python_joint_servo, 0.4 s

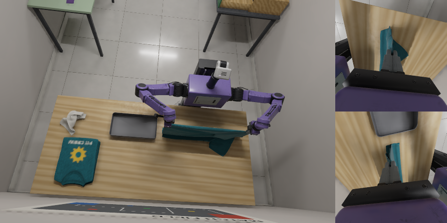R joints 138 77 75 120 -6 -145 16, 367 -316 1050, 0 0 -100, -100 1 0, 4. L joints 154 72 56 119 -10 -135 5, 375 309 1051, 0 0 -100, 100 -1 0, 4. Torso joints 642. Base. Camera 841 -426 2479, -38 7 -92, -5 99 10
right.servo_j([2.411, 1.340, 1.306, 2.096, -0.099, -2.537, 0.273])
right.gripper.move(0.004)
left.servo_j([2.693, 1.265, 0.982, 2.074, -0.179, -2.363, 0.090])
left.gripper.move(0.004)
torso.move(0.642)
base.move(0.000, 0.000, 0.000)

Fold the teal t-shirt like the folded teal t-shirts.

right.servo_j([2.383, 1.333, 1.311, 2.086, -0.139, -2.509, 0.242])
right.gripper.move(0.000)
left.servo_j([2.668, 1.261, 0.986, 2.067, -0.211, -2.339, 0.066])
left.gripper.move(0.000)
